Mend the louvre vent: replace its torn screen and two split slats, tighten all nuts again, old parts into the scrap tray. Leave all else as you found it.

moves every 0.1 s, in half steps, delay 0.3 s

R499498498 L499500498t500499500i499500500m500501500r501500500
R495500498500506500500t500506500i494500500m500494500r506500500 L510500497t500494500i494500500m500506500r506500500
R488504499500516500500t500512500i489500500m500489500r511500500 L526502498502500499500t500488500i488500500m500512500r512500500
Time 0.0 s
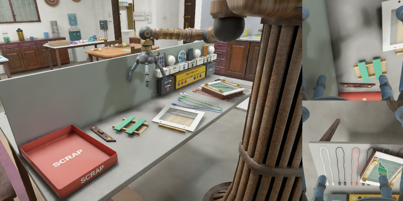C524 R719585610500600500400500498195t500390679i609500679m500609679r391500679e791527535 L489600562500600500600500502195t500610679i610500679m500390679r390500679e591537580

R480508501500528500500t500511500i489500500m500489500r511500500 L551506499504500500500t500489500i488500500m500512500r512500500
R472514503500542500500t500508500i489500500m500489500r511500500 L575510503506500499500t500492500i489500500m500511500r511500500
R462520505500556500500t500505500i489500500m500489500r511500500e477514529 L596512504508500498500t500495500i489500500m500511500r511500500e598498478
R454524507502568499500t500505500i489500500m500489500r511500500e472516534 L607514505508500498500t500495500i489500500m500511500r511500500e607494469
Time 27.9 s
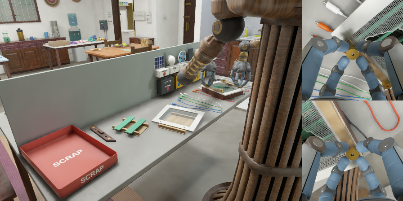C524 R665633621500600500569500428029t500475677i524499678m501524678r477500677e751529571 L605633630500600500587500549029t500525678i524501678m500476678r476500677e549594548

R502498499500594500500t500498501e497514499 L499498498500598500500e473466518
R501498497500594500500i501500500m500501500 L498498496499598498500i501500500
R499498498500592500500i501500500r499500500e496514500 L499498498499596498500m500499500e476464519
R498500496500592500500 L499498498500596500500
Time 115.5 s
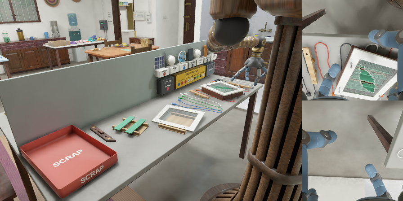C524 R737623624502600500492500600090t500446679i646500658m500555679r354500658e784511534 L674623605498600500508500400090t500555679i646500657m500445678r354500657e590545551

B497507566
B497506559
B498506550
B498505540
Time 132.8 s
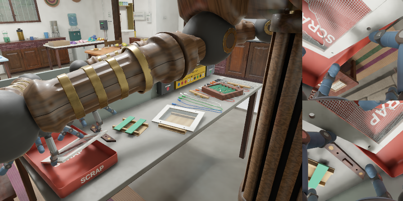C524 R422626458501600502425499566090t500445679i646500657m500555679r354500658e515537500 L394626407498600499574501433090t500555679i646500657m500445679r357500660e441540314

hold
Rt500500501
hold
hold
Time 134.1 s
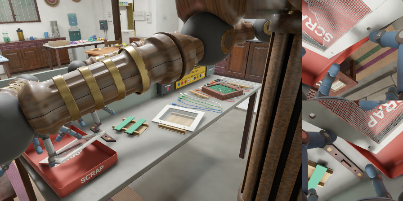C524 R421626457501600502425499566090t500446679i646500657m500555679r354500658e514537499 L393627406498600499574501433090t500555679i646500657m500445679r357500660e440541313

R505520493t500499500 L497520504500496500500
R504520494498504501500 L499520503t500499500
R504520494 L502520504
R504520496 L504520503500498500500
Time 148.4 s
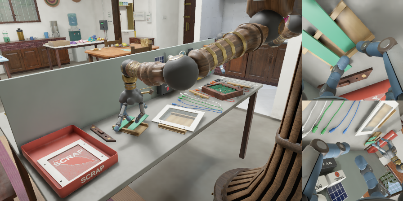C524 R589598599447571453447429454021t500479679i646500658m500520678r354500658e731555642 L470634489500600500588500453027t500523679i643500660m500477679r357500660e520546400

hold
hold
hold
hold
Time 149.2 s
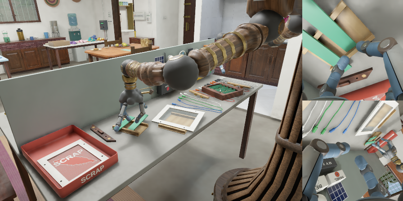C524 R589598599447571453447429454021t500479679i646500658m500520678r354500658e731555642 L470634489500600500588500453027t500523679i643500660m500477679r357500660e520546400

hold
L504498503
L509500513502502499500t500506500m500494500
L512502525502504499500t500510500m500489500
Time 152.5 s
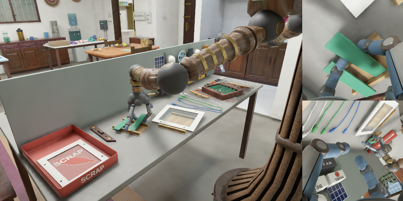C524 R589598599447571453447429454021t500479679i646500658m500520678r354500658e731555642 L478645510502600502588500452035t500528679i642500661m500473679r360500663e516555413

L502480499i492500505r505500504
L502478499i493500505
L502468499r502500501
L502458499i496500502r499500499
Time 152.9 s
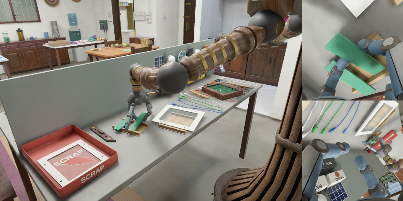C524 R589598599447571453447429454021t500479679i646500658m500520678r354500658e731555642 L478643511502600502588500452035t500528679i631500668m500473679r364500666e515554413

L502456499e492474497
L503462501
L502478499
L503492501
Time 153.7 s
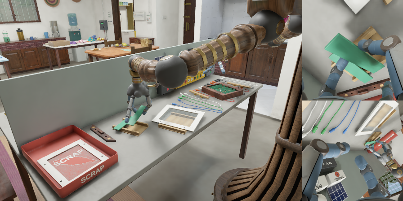C524 R589598599447571453447429454021t500479679i646500658m500520678r354500658e731555642 L478632511502600502588500452035t500528679i625500672m500473679r370500670e514548412

R496500497491512491500 L536482522501518502500
R494500496487516488500 L557472539499532503500
R493500495486520485500 L577464551496542502500e475474539
R494500496487518487500 L591462562496544502500e471474550
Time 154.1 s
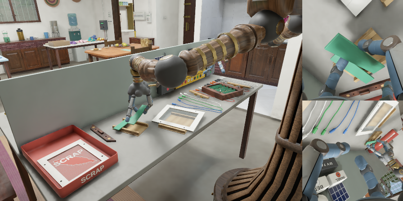C524 R589598599447571453444429457021t500479679i646500658m500520678r354500658e730555642 L480631512502600502586500449035t500528679i625500672m500473679r370500670e514548412

R496500497491514491500 L596464566500544500500e474482551
R499498498496506496500 L595472565511550490500e486502538
L593478561520558481500e496520524
R503498496500500500500 L596482562524558481500e501530520
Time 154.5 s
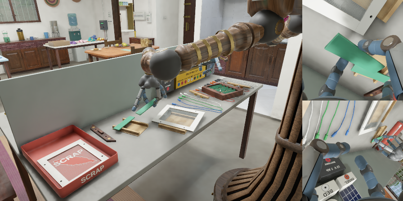C524 R587598598448571453432432472021t500479679i646500658m500520678r354500658e727553644 L497624524500600501567500425035t500528679i625500672m500473679r370500670e510544418

L599484565528554484500e502536526
L600482566529552486500e503540528
L601484568531552487500e504542530
L599484569532550488500
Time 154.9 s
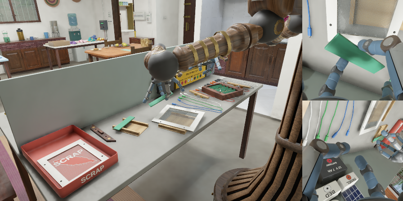C524 R587598598448572453431433474021t500479679i646500658m500520678r354500658e727553644 L518619538513598512531507405035t500528679i625500672m500473679r370500670e508546424

L601484568534550492500
L598484567537548493500
L600484566539546494500e513552536
L600484566541546497500e514552538
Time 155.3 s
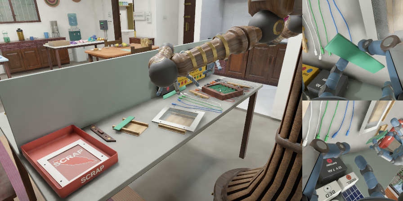C524 R587598598448572453431433474021t500479679i646500658m500520678r354500658e727553644 L540616553529592525494528404035t500528679i625500672m500473679r370500670e509554431

L599486565542544499500e517554543
L593486561542540499500e519554542
L584488557538534501500e519550538
L562490543530524501500e517538530
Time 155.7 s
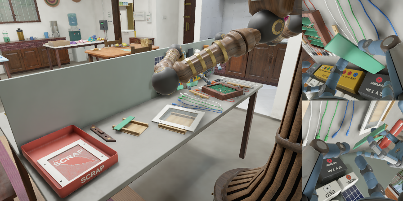C524 R587598598448572453431433474021t500479679i646500658m500520678r354500658e727553644 L563612568543582537463554424035t500528679i625500672m500473679r370500670e511565439

L540492527521514501500e513526518
L519496511511506499500e508516507
Le504508503
L499500498
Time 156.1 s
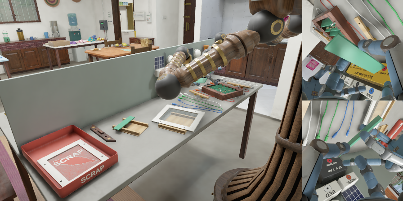C524 R587598598448572453431433474021t500479679i646500658m500520678r354500658e727553644 L579610580552572545448569450035t500528679i625500672m500473679r370500670e514574448

hold
hold
hold
R499498498
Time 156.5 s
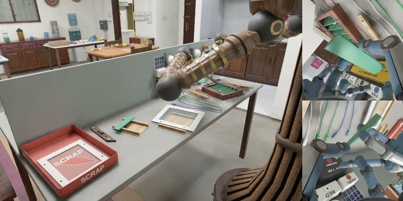C524 R587598598448572453431433474021t500479679i646500658m500520678r354500658e727553644 L581609581553571547447571453035t500528679i625500672m500474679r370500670e515576449

L499500498
hold
hold
hold
R493510490
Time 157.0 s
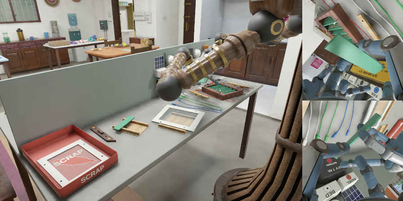C524 R587598598448572453431433474021t500479679i646500658m500520678r354500658e727553644 L580610581553571547447571453035t500528679i625500672m500474679r370500670e516576449

R484522481501498502500
R479530475
R479530475500498504500e477518498
R481528476e479518497
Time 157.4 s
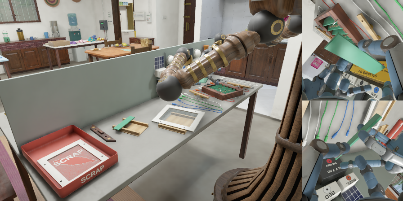C524 R585600597448572453431433474021t500479679i646500658m500520678r354500658e726553644 L580610581553571547447571453035t500528679i625500672m500474679r370500670e516576449

R486524480
R491516482501500502500
R496510482t500503500m500498500
Rt500505500m500496500
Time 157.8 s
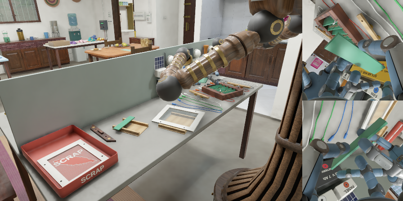C524 R581607592447570452433431473021t500479679i646500658m500520678r354500658e721558643 L580610581553571547447571453035t500528679i625500672m500474679r370500670e516576449

R502500495t500505500
Rt500505500m500496500
Rt500505500m500496500
Rt500505500m500496500
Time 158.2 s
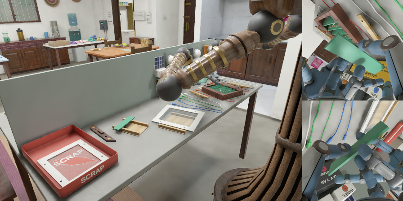C524 R580609590447570452433431472016t500483679i646500658m500518679r354500658e719560643 L580610581553571547447571453035t500528679i625500672m500474679r370500670e516576448

Rt500505500m500495500
Rt500505500m500495500
Rt500501499m500499499
Rt500503497i499500501m500494496r502500502 Lt500496498m500505498r497500498
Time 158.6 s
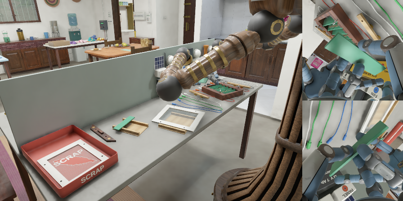C524 R580609589447570452433431472005t500489679i646500658m500514679r354500658e719560643 L580610581553571547447571453035t500528679i625500672m500474679r370500670e516576448

Rt500504496i495500504m500493495r506500505 Lt500499499m500502499r499500499
Rt500505497i492500506r507500506 Lt500501500m500499500r499500500
Ri493500506m500494497r507500506 Lt500501500m500499500
Ri492500506r508500506 L501498497501502502500t500502500m500498500r499500499
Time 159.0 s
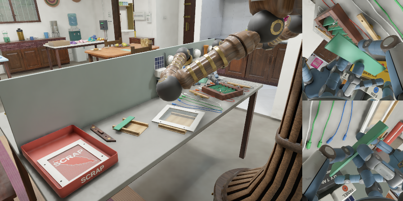C524 R580609589447570452433431472003t500490679i645500658m500512679r355500659e719560643 L580610581553571547447571453035t500528679i625500672m500473679r369500670e516576448

Ri492500506r505500504 Lt500503500m500498500r501500501
Ri496500503r503500502 L501498497t500506500i504500498m500494500r499500500
R502498499499502498500i496500502r502500502 L496490488t500506500i512500493m500492500r491500494
L491476478i516500490r492500494
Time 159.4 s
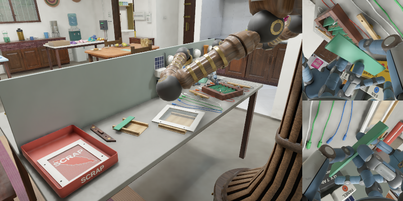C524 R580609589447570452433431472002t500490678i635500667m500512678r365500666e719560643 L580610581553571547446570453039t500530679i625500672m500471679r370500670e515576449

R501498497 L479460468i513500490r494500495
Ri495500503 L473452464501502502500i509500493r495500496
L483454475503510510500i504500496r494500495
R503500501 L500462491504518518500t500497500i505500495m500504500r489500491e472452521
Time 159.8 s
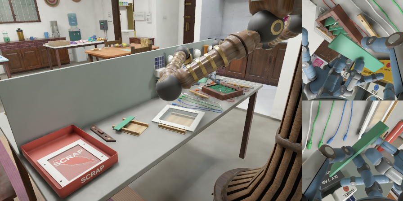C524 R580609590447570452432431473002t500490678i629500670m500512678r367500668e719560643 L579606578553571547447570453053t500537679i639500664m500464679r364500666e515575446

R515500513504494500500 L508480503504516516500t500491500m500510500
R529500528509488500500 L511496508503508510500t500488500m500513500
R547502546513480500500 L516504510502508508500t500488500m500514499
R564502562520472499500e534466505 L525506514501512511500t500488500m500513499
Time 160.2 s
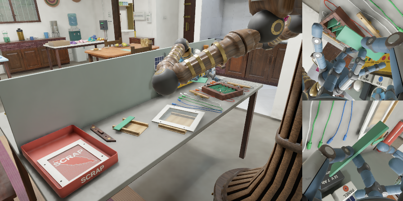C524 R580609590447571452433431473002t500490678i625500672m500512678r367500669e719560643 L575597573550574544437566460050t500535679i641500662m500465679r358500662e511567444

R577504573522466500500e536462505 L531510522504516516500t500496498i504500496m500506497r501500500
R581506582522462500500e538462504 L537512529504518521500t500498500i506500495m500502500r500500499
R584506583521460498500e530464503 L545516536503524523500t500499500i506500495m500501500r499500499
R584504583519458497500e526464503 L552518541504530527500t500495499i503500497m500506498r499500499
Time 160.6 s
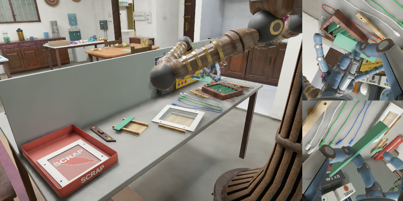C524 R592610601455576453439436453002t500490678i625500673m500512678r367500669e726555643 L579599576547578541429562466019t500519679i640500663m500481679r354500658e509564450

R584504583519458497500e523466502 L559522547504534530500t500497500i502500498m500502500r496500496
R583504582516458496500e517468503 L567524549503538532500t500498499i501500499m500503499r497500497
R579504579514458497500e511470504 L572526556502544535500t500500501i502500498m500499502r495500495e530490646
R575506574512460496500e506472504 L574528559500546536500m500499501r497500497e547494653
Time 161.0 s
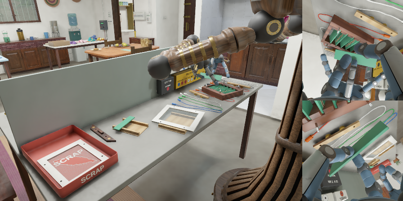C524 R610611619470583454457445429002t500490678i625500673m500512678r367500669e735547643 L589603585540585535414548484012t500516678i644500660m500485677r359500662e507559469

R573506571512462496500e504474504 L576530558498548532500
R571504570510462497500e500476504 L576528558497550530500r497500497
R570504568509462496500e496480506 L576528558496550529500r494500494e582478638
R570504568506462495500e492480506 L577528560494550528500e597500628
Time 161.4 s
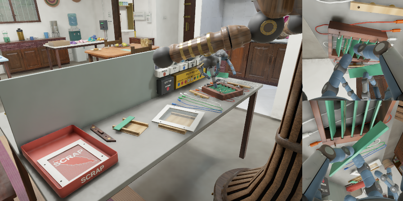C524 R628613637484588455481452414002t500490678i625500673m500512678r367500669e739541643 L604610597527593523404524515012t500516679i646500658m500484679r360500663e513554501

R571504570504460496500e490480507 L576530558491554527500e606492624
R575504574504458496500e488480508 L570530555487560529500
R579504577504458496500e487478509 L563536549486564525500
R574504573502460495500e484482508 L552552537484554508500
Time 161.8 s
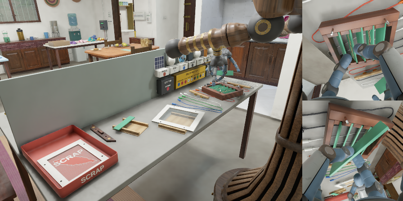C524 R644614652499590456506457410002t500490678i625500673m500512678r367500669e741537643 L621617611513599510414506551012t500516679i646500657m500484679r360500663e530548531

R565504564500464496500e481490507 L535566521483542493500
R546502547500472496500e481492507 L515558508486528489500
R528500529501482497500e485496505 L502540499491518491500
R513498512e489496505 L499520494497508495500
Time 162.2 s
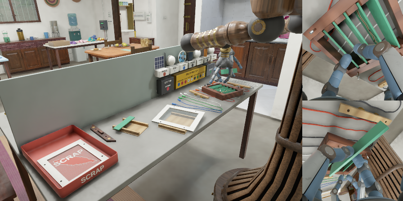C524 R661616669513590459532457416002t500490678i625500673m500512678r367500669e740532645 L633627620502600494444506582012t500516679i646500657m500484679r360500663e553544553

Re489498505
L500498496502500499500
hold
hold
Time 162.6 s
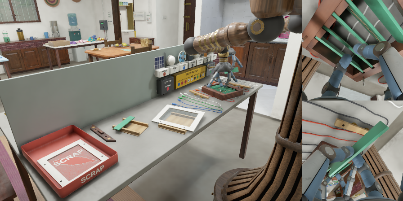C524 R667616675519590460540456420002t500490678i625500673m500512678r367500669e738531645 L635635620506599487455514588012t500516679i646500657m500484679r360500663e559549554

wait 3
R498498496 L498496496
hold
hold
R500496496
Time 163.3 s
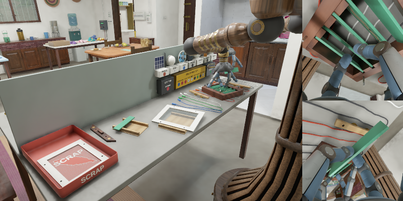C524 R667616675519590460540456420002t500490678i625500673m500512678r367500669e738530645 L635635620506599487455514588012t500516679i646500657m500484679r360500663e559550554

L503500501
L504500504
L504498504500498500500
L504498503
hold
